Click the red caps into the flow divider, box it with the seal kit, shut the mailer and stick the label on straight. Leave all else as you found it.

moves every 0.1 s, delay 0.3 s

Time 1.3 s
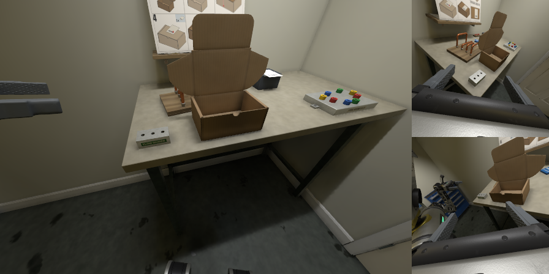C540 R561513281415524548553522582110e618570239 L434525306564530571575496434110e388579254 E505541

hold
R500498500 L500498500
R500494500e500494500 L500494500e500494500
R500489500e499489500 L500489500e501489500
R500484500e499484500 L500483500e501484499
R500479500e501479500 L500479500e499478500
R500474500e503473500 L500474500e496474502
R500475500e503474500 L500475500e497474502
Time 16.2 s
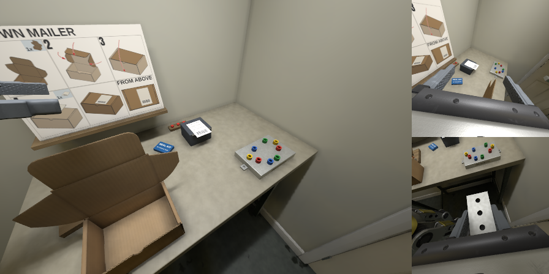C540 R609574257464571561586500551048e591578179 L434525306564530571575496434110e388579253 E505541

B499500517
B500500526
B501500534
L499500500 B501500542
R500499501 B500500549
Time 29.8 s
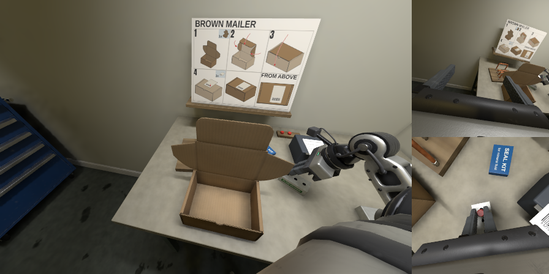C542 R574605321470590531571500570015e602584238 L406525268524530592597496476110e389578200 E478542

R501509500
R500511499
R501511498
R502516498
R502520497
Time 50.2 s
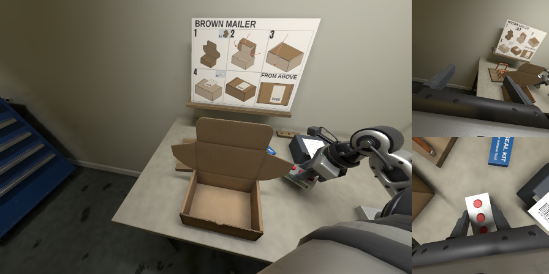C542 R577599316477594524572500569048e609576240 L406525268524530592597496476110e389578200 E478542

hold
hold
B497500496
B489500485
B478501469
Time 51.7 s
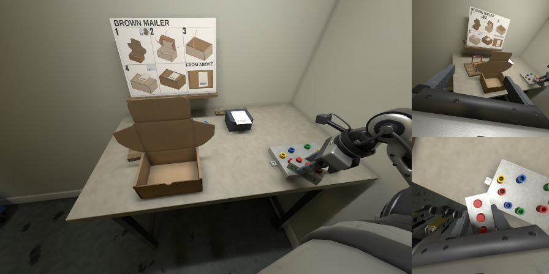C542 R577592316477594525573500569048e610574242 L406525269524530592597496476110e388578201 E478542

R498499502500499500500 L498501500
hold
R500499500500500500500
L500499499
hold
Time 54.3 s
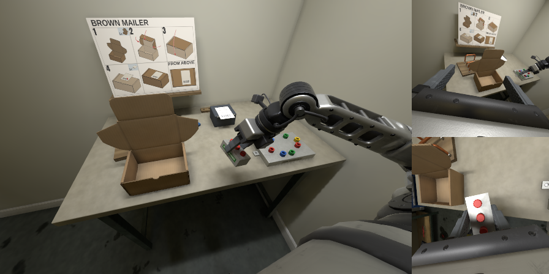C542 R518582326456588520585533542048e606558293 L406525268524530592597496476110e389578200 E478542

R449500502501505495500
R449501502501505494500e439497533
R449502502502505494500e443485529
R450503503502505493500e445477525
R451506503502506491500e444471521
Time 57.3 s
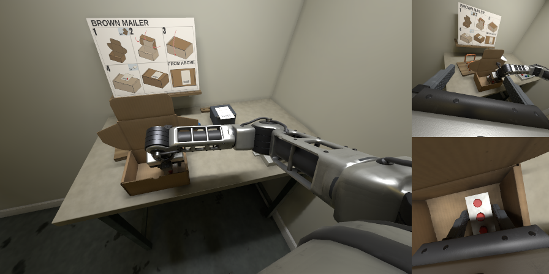C542 R465611332493594533598500522057e541562320 L406525268524530592597496476110e389578200 E478542

R501467496
R502467496500499501500
R508468499503495506500
R517468503506491510500
R526465508507490511500
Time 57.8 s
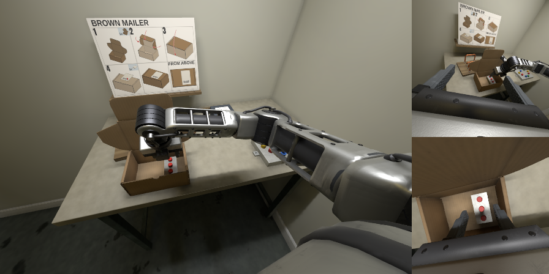C542 R465593330492594534597501523057e540555322 L406525268524530592597496476110e389578200 E478542

R530461512507491510504
R531460517507491508500
R530462523507491507500
R528467531507492506500
R525472538507492506505
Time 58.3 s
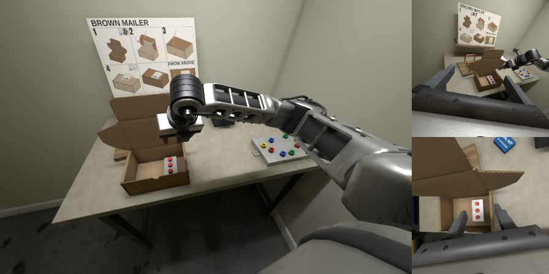C542 R479573335469586541591514540061e563549323 L406525268524530592597496476110e389578200 E478542

R518482545506492505500
R512494551506492504500
R505506553506493502500
R500517551506494501505
R495526548505495501500
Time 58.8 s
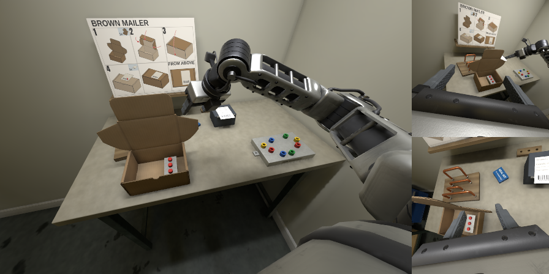C542 R490561356454576545582517555066e581545318 L406525268524530592597496476110e389578200 E478542

R493532545504495500500
R492536542504495499500
R491538539503496498500
R491541537503497498500
R490544535503497497500
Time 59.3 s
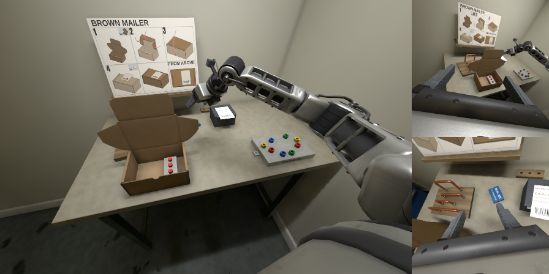C542 R489574382449572546575512565071e576551319 L406525268524530592597496476110e389578200 E478542

R490546532503496496500
R490545529503496496500
R491541523502496495500
R492534516502497494500
R494520508501498496500
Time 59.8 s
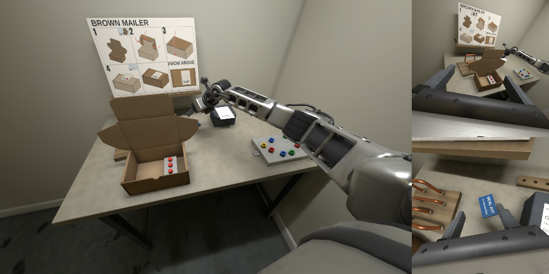C542 R484597401449572547571505570071e560557321 L406525268524530592597496476110e389578200 E478542

hold
hold
R499500499
hold
hold
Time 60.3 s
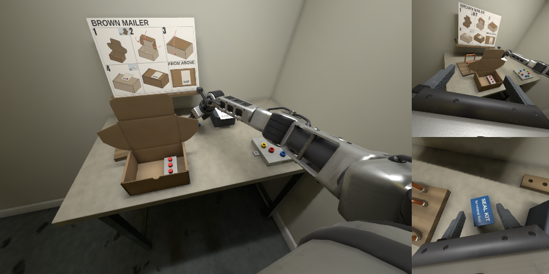C542 R482606405452574546569500572071e551558322 L406525268524530592597496476110e389578200 E478542

hold
R499501500
hold
R499500500
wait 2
R496513505
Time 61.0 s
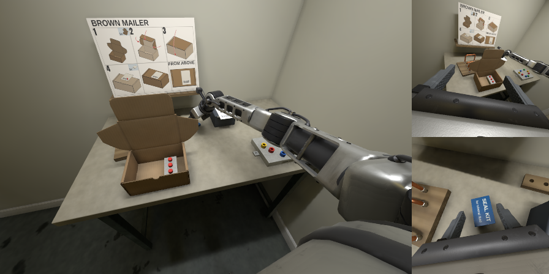C542 R482606405452574546569500572071e551558322 L406525268524530592597496476110e389578200 E478542

R492525508
R492525507
R495516505
R498507502
hold
R500501500
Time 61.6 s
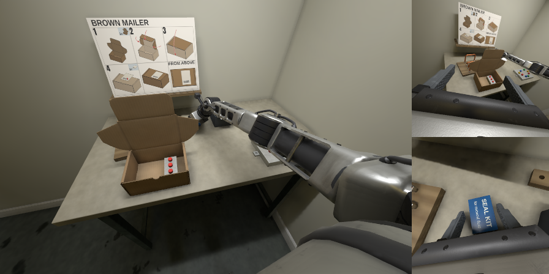C542 R479615408452575546569501572071e539559321 L406525268524530592597496476110e389578200 E478542

hold
hold
R500500500500500500497
hold
R500500500500500500497
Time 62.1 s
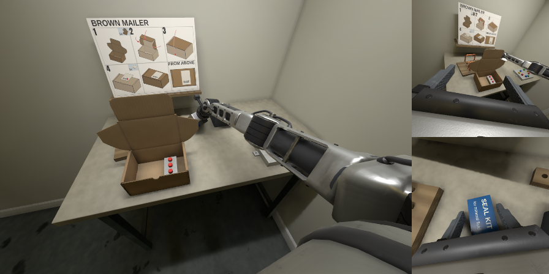C542 R479616408452574546569500572071e538559320 L406525268524530592597496476110e389578200 E478542

hold
R500500500500500500497
hold
R500500500500500500497
hold
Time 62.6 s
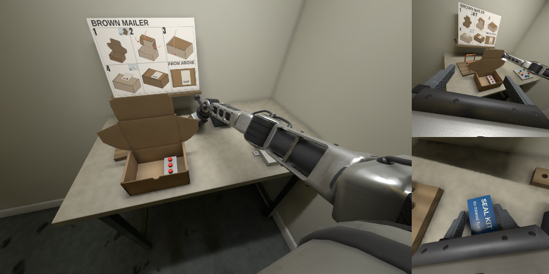C542 R479616408452574546569500572061e538559320 L406525268524530592597496476110e389578200 E478542

R500500500500500500497
hold
R500500500500500500497
hold
hold
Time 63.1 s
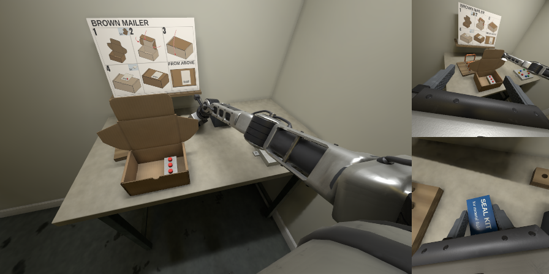C542 R479616408452574546569500572054e538559320 L406525268524530592597496476110e389578200 E478542

R500500500500500500497
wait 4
R501499500
hold
hold
hold
R500488500 L502506521498508502500
R500475499500499500500 L505512543497516505485
R503463490498496501500 L505515551496519506500
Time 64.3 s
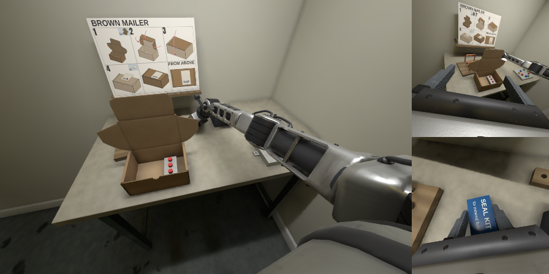C542 R479616408452574546569500572053e538559320 L406525268524530592597496476110e389578200 E478542

R505457478496493503500 L505514548496519505480
R508455470496492503500 L506513544496518505500e484477523
R510456466497493502500 L506512542496518506481e487480533
R511458464497493501500 L506512540496519506500
R512459463498493501500 L507512538496519506482
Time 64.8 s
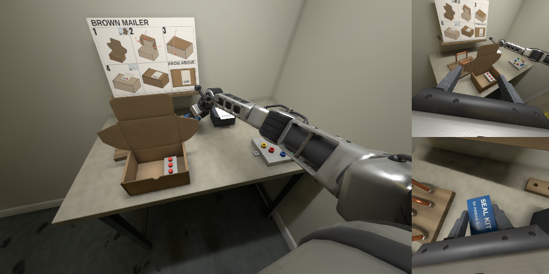C542 R481599402447575540564504577053e556556322 L409531290547539579586501449076e381568207 E478542

R512461462498494502500 L509512537496519506500
R513463460498494502500 L511512536496518506491
R513464458499493501500 L513512537496518506500
R512465456499492501500 L514513539496519506500
R510468454499491501500 L516515542496518506500
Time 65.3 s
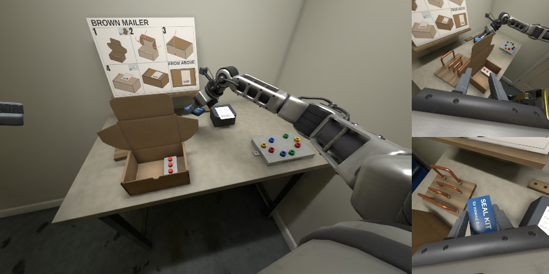C542 R487577382441574531555508583053e575550320 L413538311566550556563504422030e381561232 E478542

R508472453499491502500 L519516542496518505500
R504476449499489502500e519490491 L520514536496517505500
R498483447500488501500e514491493 L519511527496514505500
R487493447501486501500 L511506514498508504500
R477504450501485501500 L503502504
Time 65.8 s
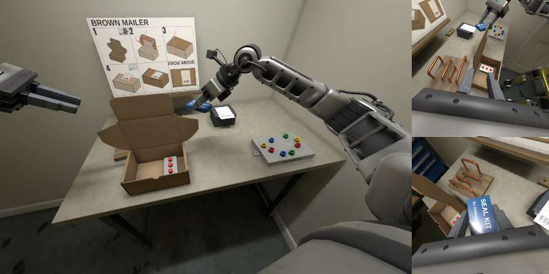C542 R492560358436573522542510590053e589545314 L421545332575560526532502405030e393549260 E478542

R467515459501486501500
R462523469501487500500
R459529477502487500500
R458532483502488500500
R458533488502488500500
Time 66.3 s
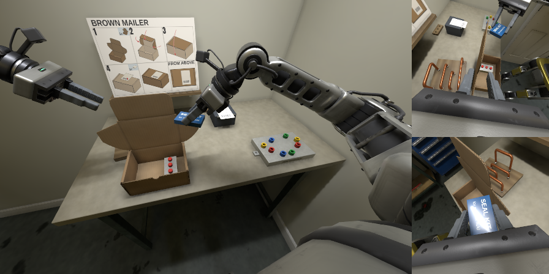C542 R482561333431572507518508598053e584548316 L425548337575564517522500402030e397545265 E478542

R458534492503488500500
R459536495503487499500
R462535497503486499500
R474527499503488499500
R487517500503491499500
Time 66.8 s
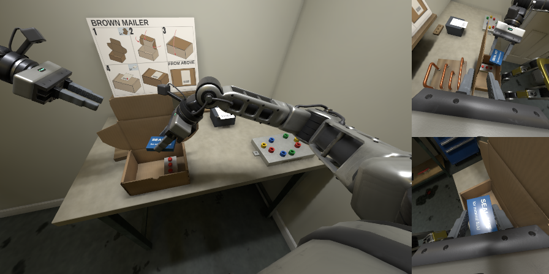C542 R459579326432573494495504600053e563558321 L425548337575564517522500402030e397545265 E478542

R496508500502495500500
hold
hold
hold
hold
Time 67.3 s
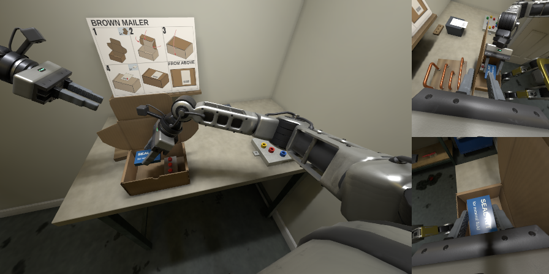C542 R449590325435574485478500598053e555561321 L425548337575564517522500402030e397545265 E478542

R499515500
R497530500
R496540499
R495542499
R496537498
R497528499
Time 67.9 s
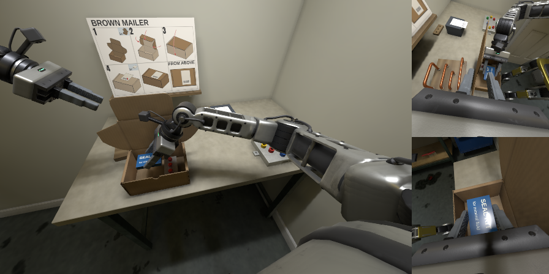C542 R448598325435574486478500598053e554566318 L425548337575564517522500402030e397545265 E478542

R498518500
R499512500
R500506500
R500502500500500500510
hold
